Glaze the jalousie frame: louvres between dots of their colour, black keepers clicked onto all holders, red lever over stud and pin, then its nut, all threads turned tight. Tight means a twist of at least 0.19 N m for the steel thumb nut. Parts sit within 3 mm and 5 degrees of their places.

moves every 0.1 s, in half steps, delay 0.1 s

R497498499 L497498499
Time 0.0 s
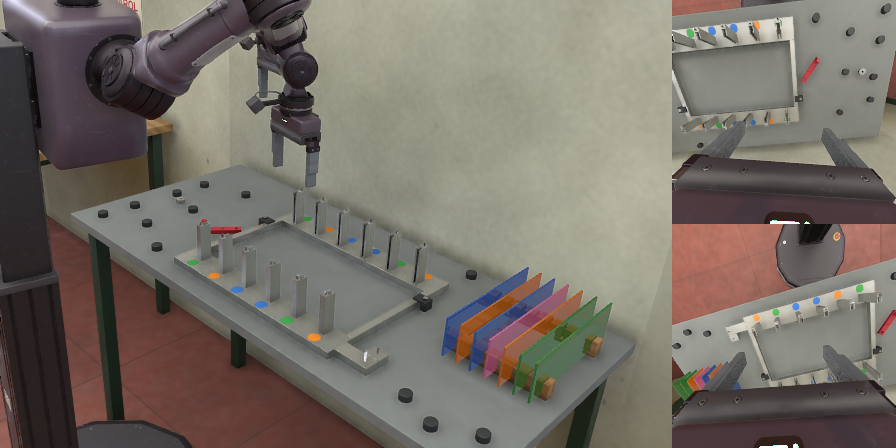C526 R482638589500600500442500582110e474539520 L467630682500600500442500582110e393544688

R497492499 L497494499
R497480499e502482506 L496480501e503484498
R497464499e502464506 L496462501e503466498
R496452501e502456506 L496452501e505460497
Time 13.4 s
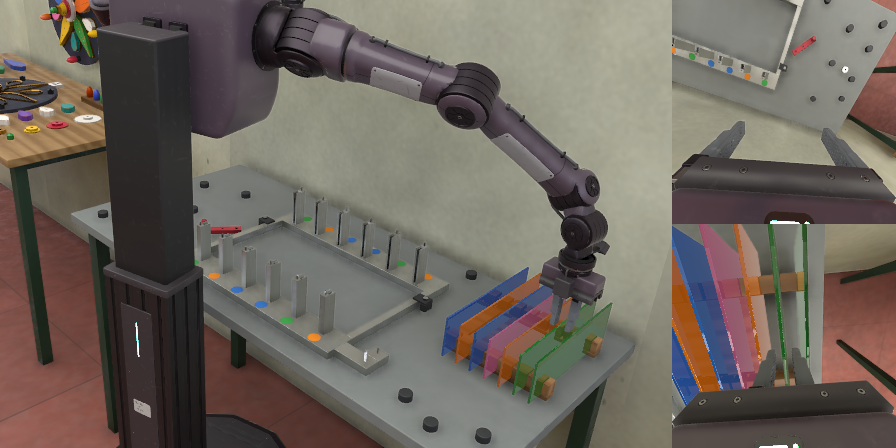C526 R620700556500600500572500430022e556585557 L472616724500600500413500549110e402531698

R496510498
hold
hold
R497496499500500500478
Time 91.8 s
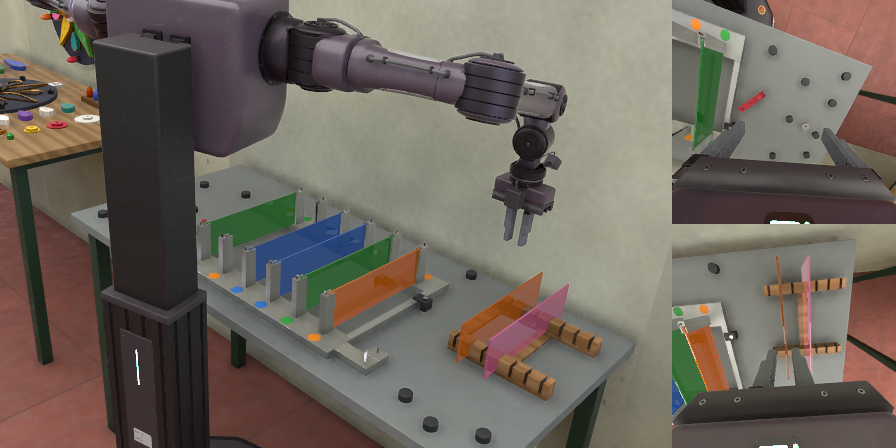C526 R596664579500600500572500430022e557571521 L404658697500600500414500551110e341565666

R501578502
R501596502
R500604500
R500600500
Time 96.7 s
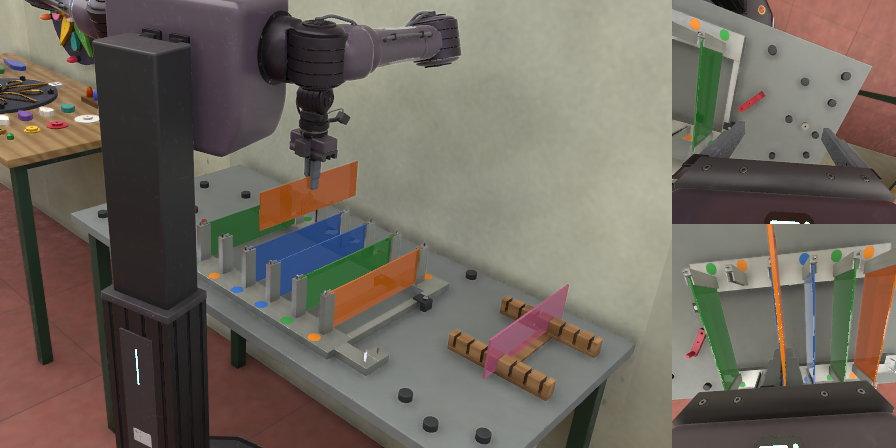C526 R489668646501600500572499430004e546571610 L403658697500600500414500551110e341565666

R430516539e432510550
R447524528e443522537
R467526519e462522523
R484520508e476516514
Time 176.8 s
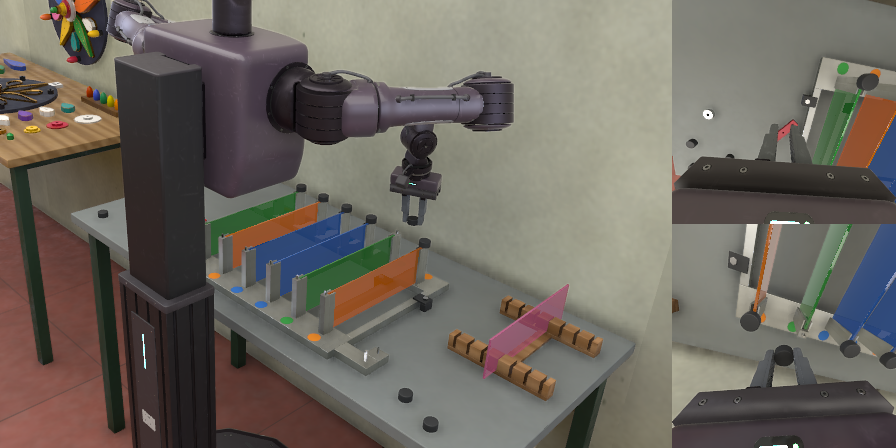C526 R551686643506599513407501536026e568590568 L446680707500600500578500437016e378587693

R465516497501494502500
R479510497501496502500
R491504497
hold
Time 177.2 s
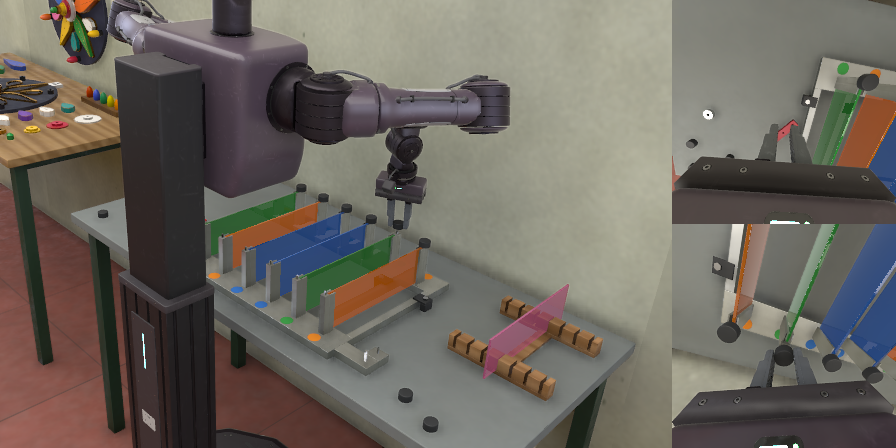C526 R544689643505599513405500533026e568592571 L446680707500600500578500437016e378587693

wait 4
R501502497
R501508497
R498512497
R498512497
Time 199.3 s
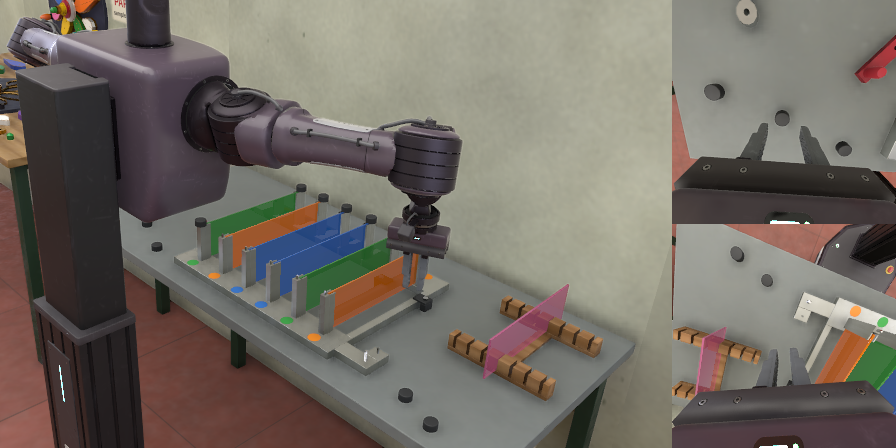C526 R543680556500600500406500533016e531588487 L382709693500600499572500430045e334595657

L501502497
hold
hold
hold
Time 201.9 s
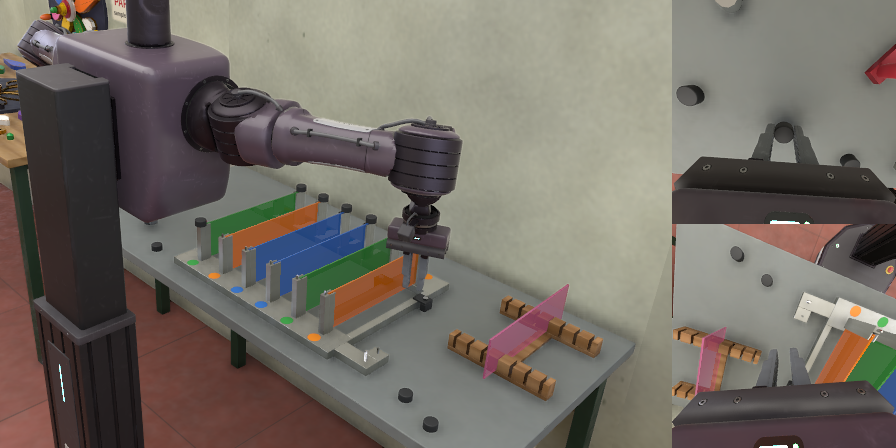C526 R543680556500600500406500533016e531588487 L385716690500600500572500430026e338597660

L562438435
L566440433
L566442430
L566444430
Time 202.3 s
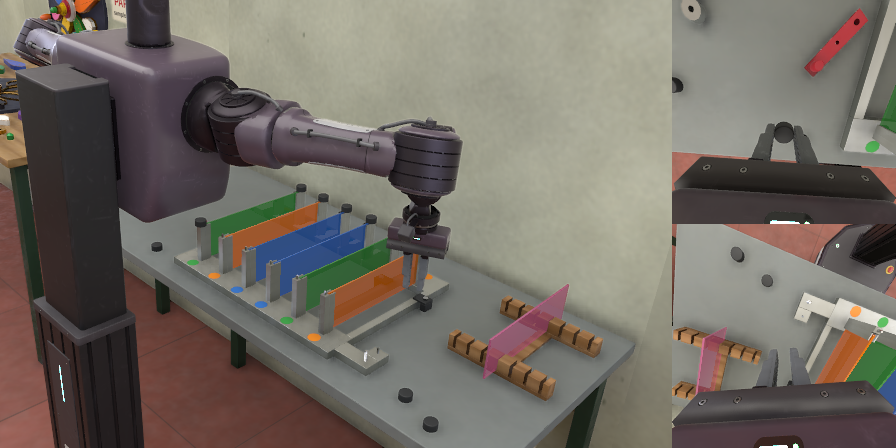C526 R543680555500600500406500533016e531588487 L399703676500600501572500430026e337595659

L565446431
L566446430e549496535
L568452429e565492541
L570460428
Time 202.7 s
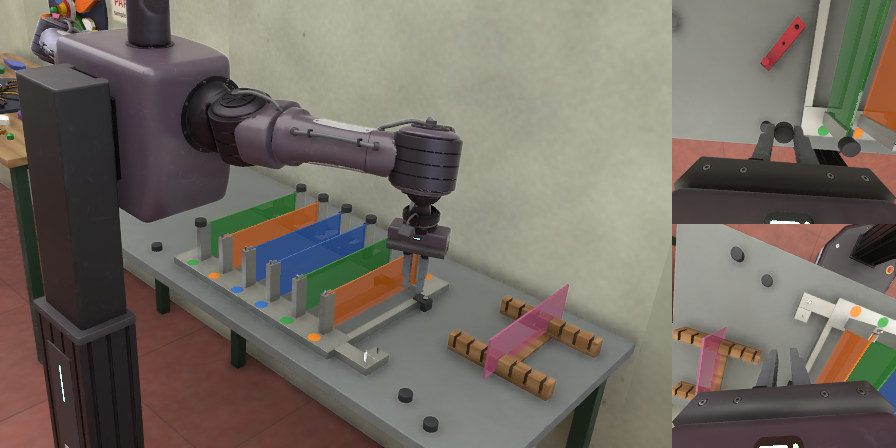C526 R543680555500600500405500533016e531588487 L414691660500600501572500430026e344595664

L569470423
L570480420e606496540
L568492417e626482534
L563502420e631478524
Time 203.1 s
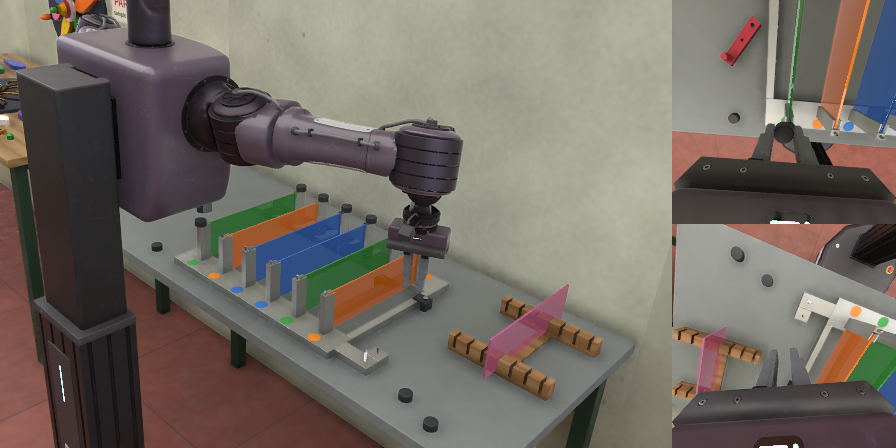C526 R543680555500600500406500533016e531588487 L429685643500600500572500430026e363594673

L552512430e613494512
L541516442
L526514459
L514508474
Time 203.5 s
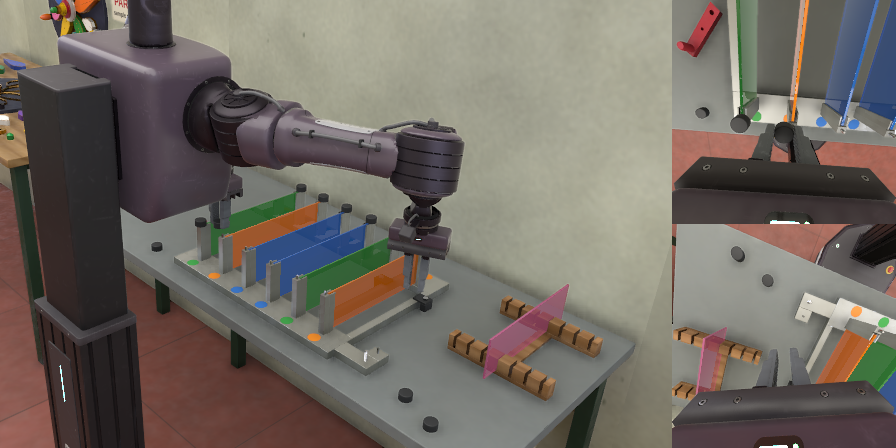C526 R544680555500600500405500533016e531588487 L440688629500600500572501430026e389592676

L504504488
hold
hold
hold
hold
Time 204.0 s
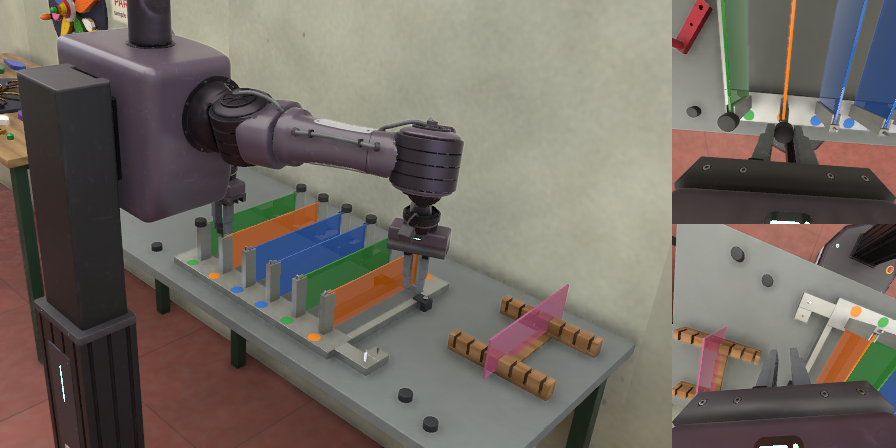C526 R543680555500600500406500533016e531588487 L441689627500600500572500430026e393594675

hold
hold
L497500502
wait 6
L497504502
L497510502
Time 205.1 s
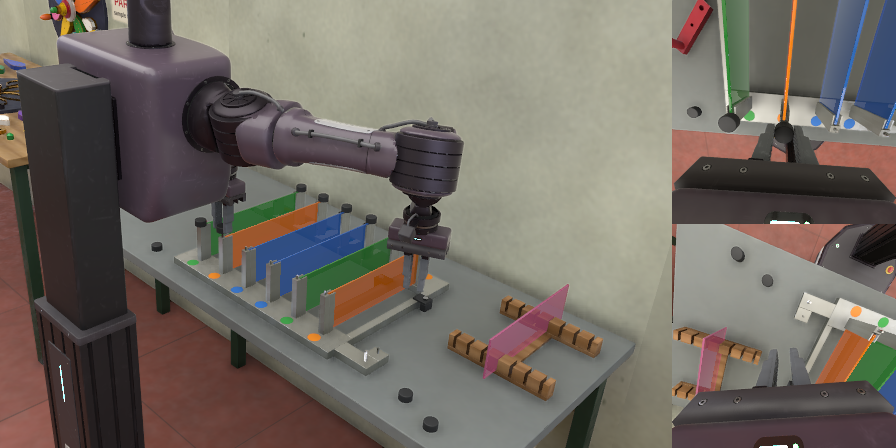C526 R543680555500600500406500533016e531588487 L441689627500600500572500430026e393594675

L497514499
L499514498
hold
L497502499
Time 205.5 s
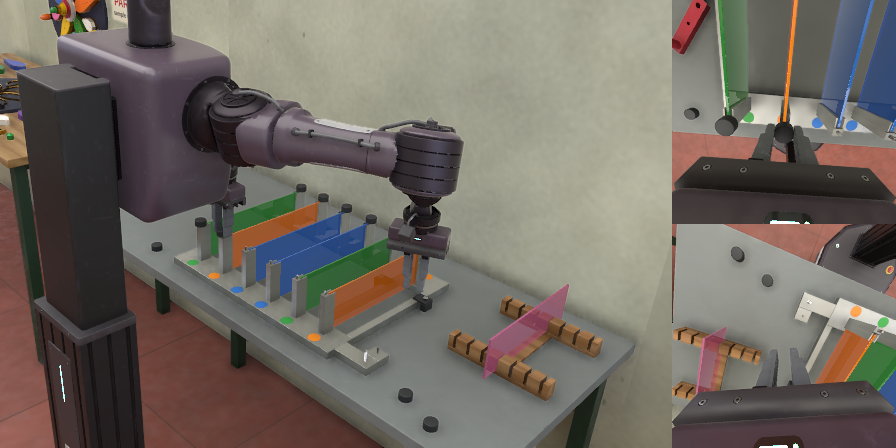C526 R543680555500600500406500533016e531588487 L441692627500600500572500430026e393595675

hold
hold
L498502501
L498504501500500500510
L497502499500500500509
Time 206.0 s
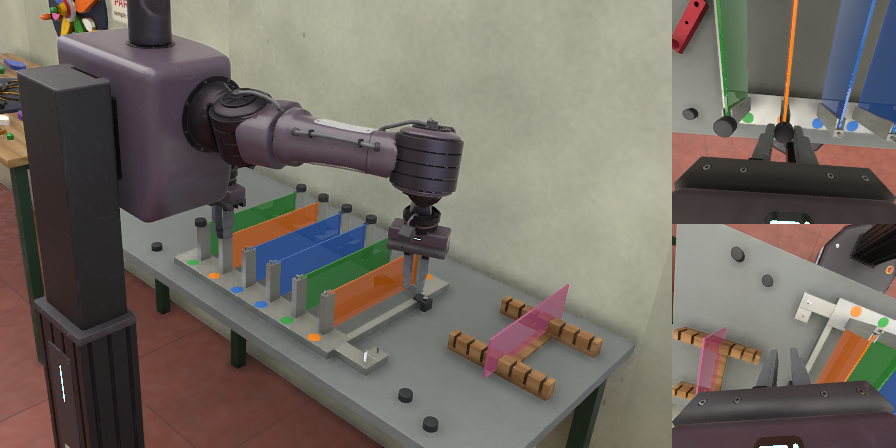C526 R543680555500600500406500533016e531588487 L441693627500600500572500430026e393596675

hold
hold
L497498499
L497484499
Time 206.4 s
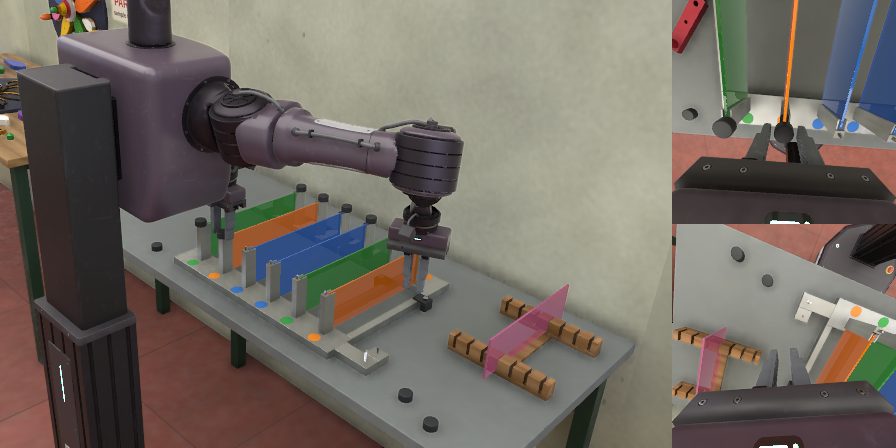C526 R543680555500600500406500533016e531588487 L441693627500600500572500431036e393596675

L496472498
L496480498
hold
hold
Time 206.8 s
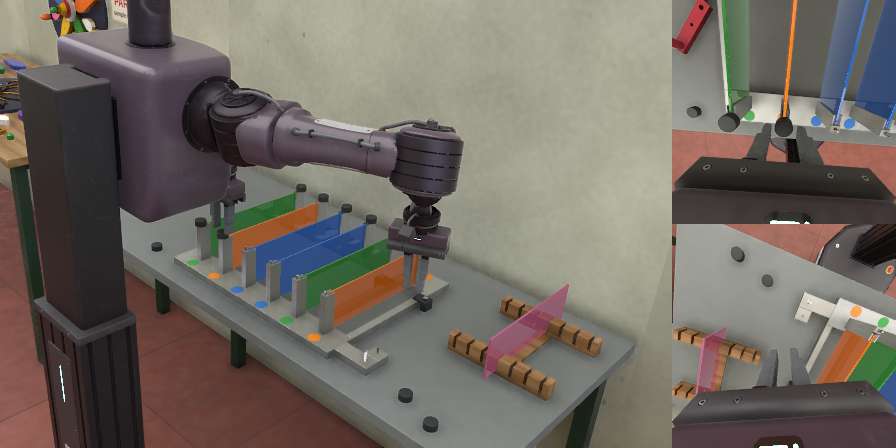C526 R543680555500600500406500533016e531588487 L441689627500600500572500430035e393594675

L498500501500500500481
hold
hold
hold
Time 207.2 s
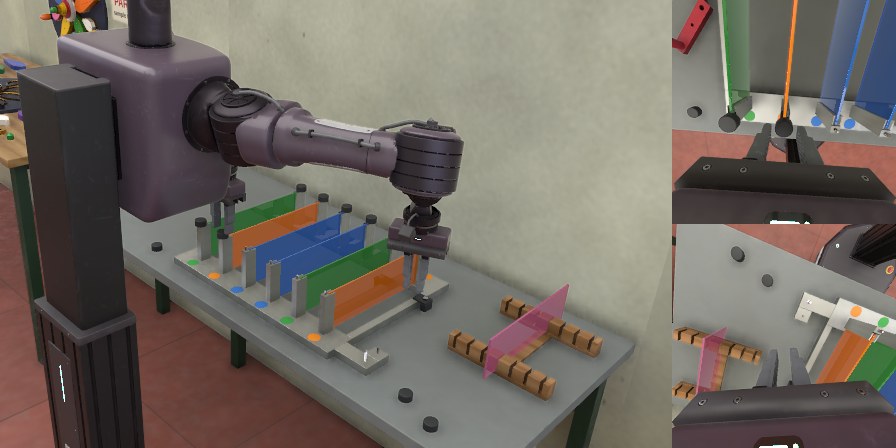C526 R543680555500600500406500533016e531588487 L441689627500600500572500431030e393594675

hold
hold
L497500499
L497510499
L497520499
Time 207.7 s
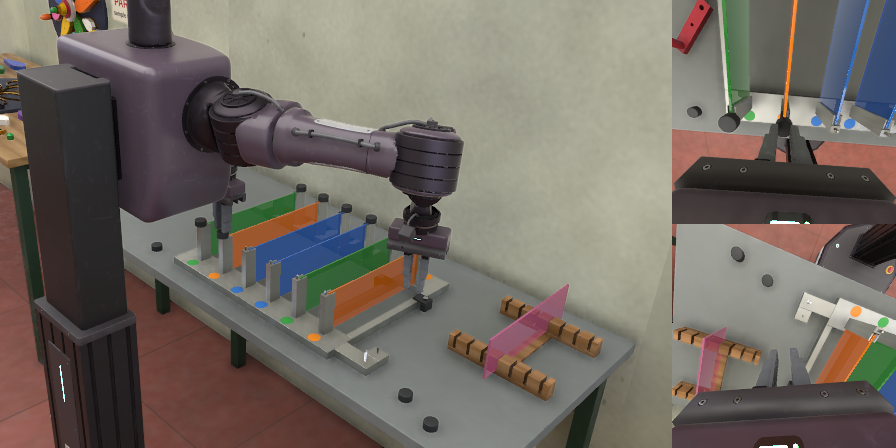C526 R543680555500600500406500533016e531588487 L441690627500600500572500430016e393594675

L497520499
L496526501
L496528501
hold
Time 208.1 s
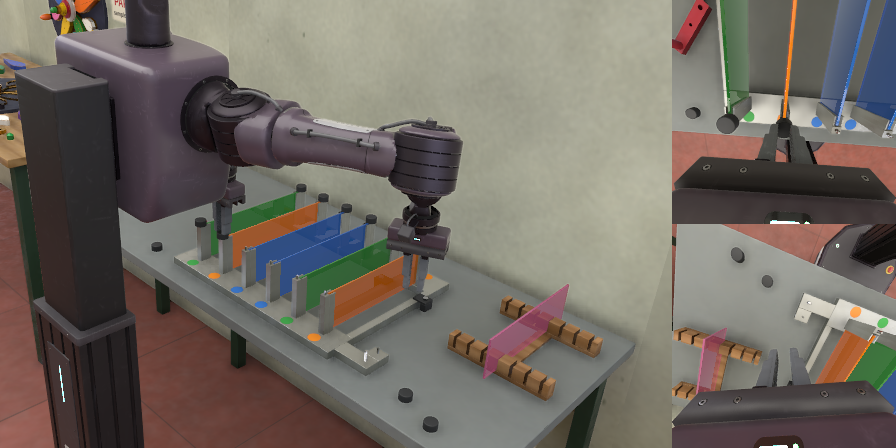C526 R543680555500600500406500533016e531588487 L441690627500600501572500430016e393595675

L496518501
L496506501
L496502501
hold
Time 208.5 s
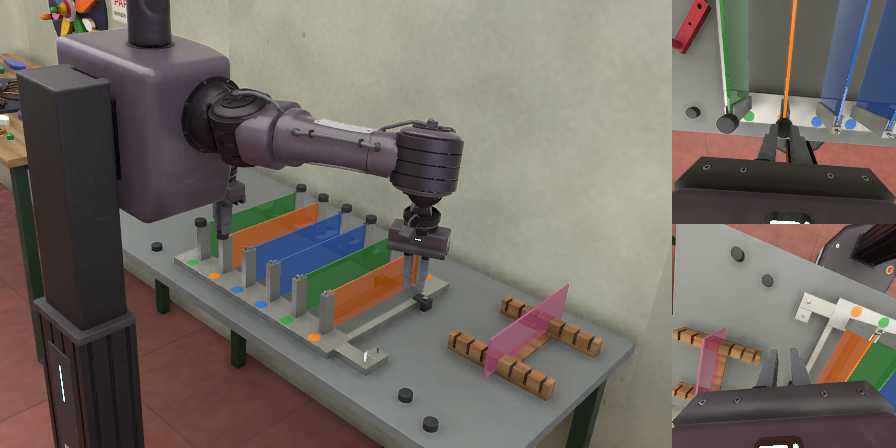C526 R544680555500600500405500533016e531588487 L441690627500600500572500430016e393595675

hold
hold
L495484503e497484502
L489466509500500500529e489466502
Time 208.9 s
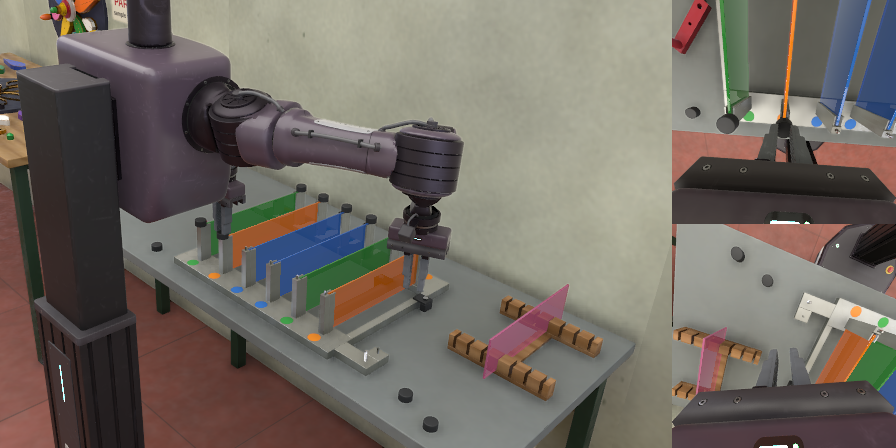C526 R543680555500600500406500533016e531588487 L441690627500600500572500430016e393595675

L476458525e461464502
L460460545e420468502
L445474565
L433492576
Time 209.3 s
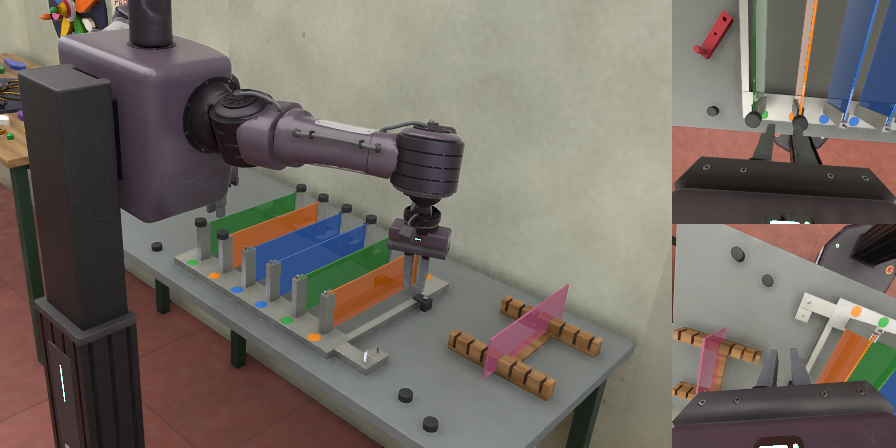C526 R544680555500600500405500533016e531588486 L435682635500600500572500430032e383588676

L425500576
L418502568
L412502556
L409508543
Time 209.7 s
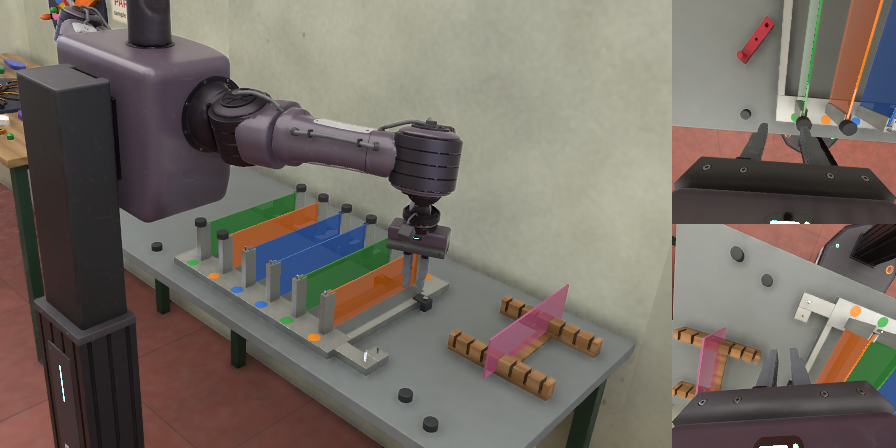C526 R543680555500600500406500533016e531588487 L418682651500600500572500430046e355589670

L416526532
L428550526
L445574522
L458588516
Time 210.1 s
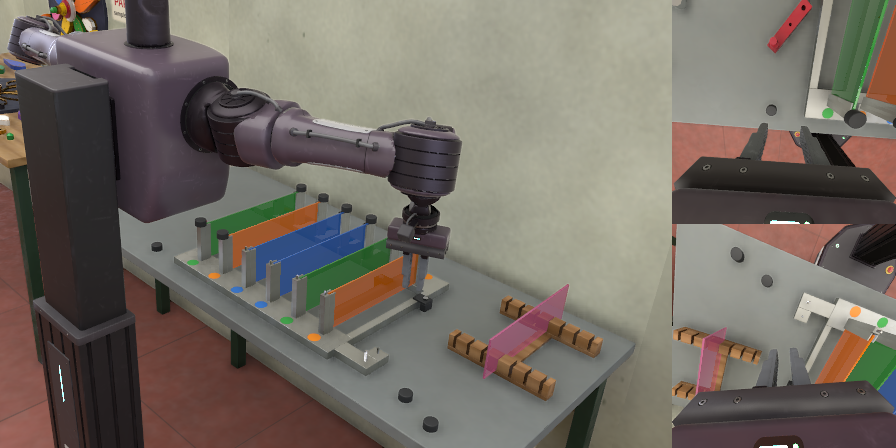C526 R543679555500600500406500533016e531588487 L402690658500600500572500430046e334593657

L471586510
L480574506
L489550502
L496530498
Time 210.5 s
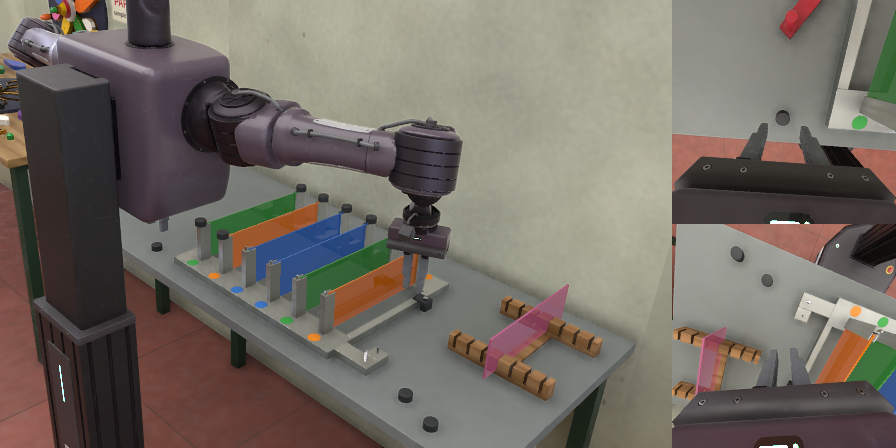C526 R543680556500600500406500533016e531588487 L396708660499600500572500430046e334595657

L501512497
L499502498
hold
hold
hold
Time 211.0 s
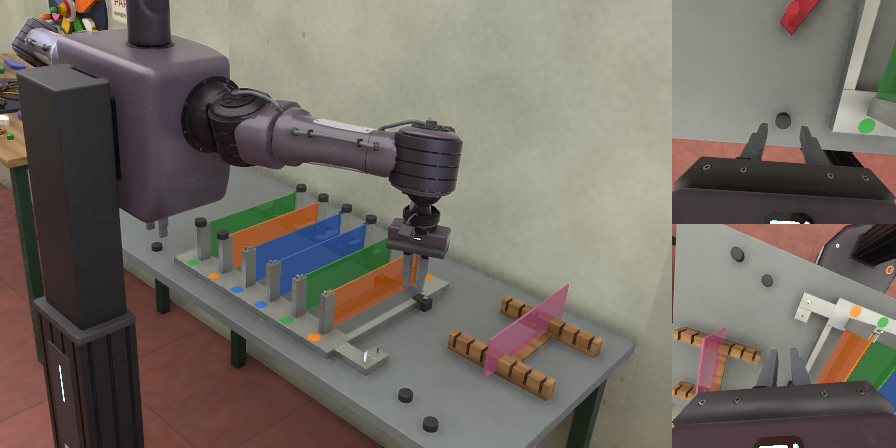C526 R543680555500600500406500533016e531588487 L396710660500600500572500430046e336595658

hold
L501500497
hold
L501498497
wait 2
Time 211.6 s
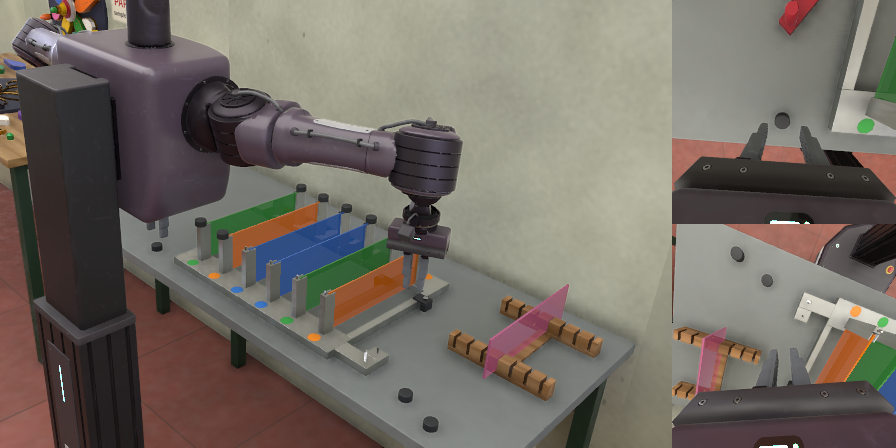C526 R543680555500600500406500533016e531588487 L396710660500600500572500430046e336595659

hold
L497514499
L496530501
L496542501
L496546501500500500460e520518513
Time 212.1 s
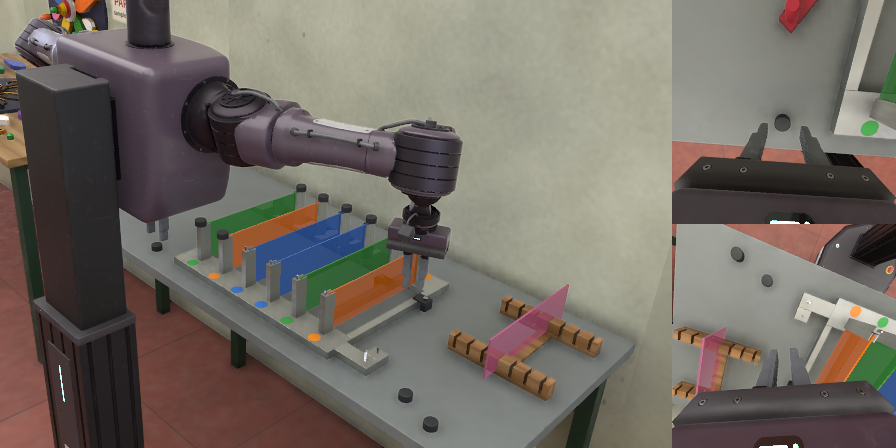C526 R543680555500600500406500533016e531588487 L396714660500600500572500430046e338596660

L496536498500500500460e514516510
L498520497500500500460
L502506499502500499460
L499502498502500499472
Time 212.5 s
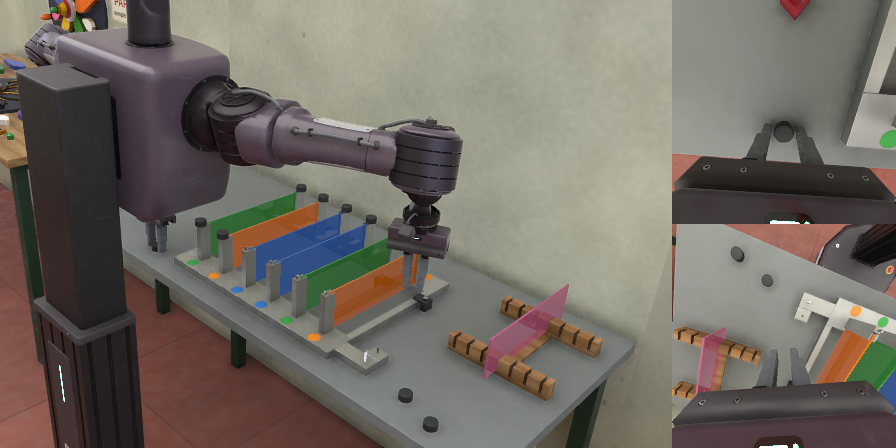C526 R543680555500600500405500533016e531588487 L395721660500600500572500430028e342599662

hold
hold
hold
L505480497
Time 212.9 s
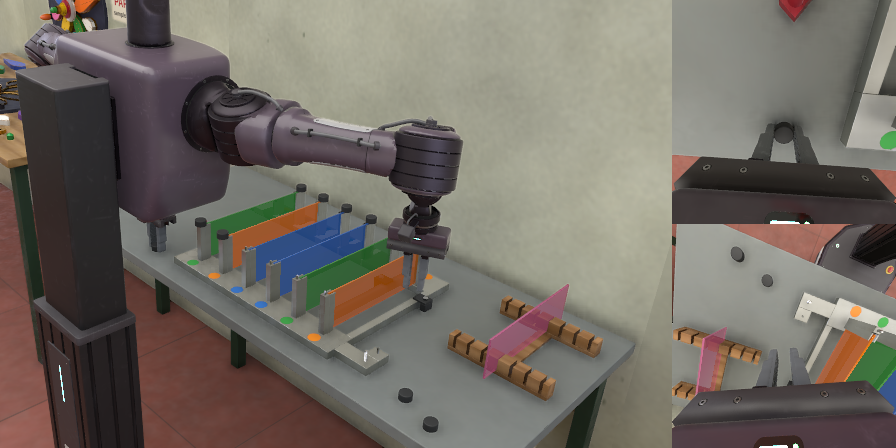C526 R543680555500600500406500533016e531588487 L395721660500600500572500430026e341599662

L514454493
L529426486
L540410481498498501500
L548406478
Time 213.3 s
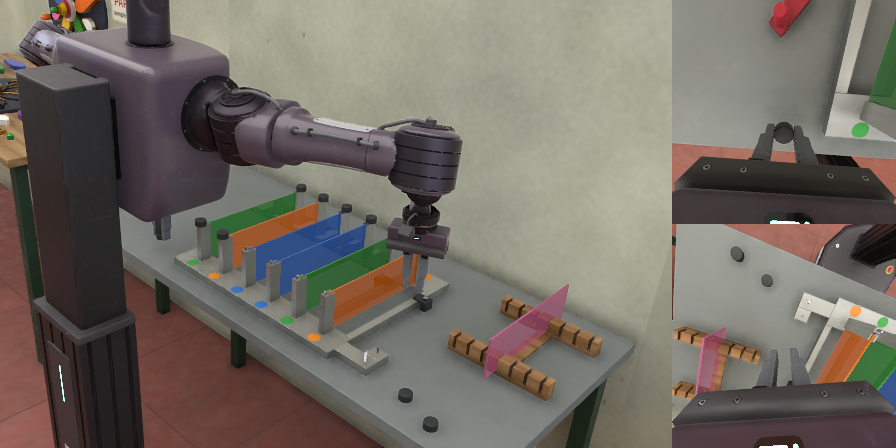C526 R543680555500600500405500533016e531588487 L400710658500600500572500430026e339597661

L554408476500498500500
L562420474500498500500
L567434468498498501500e569492543
L571448458e590492546
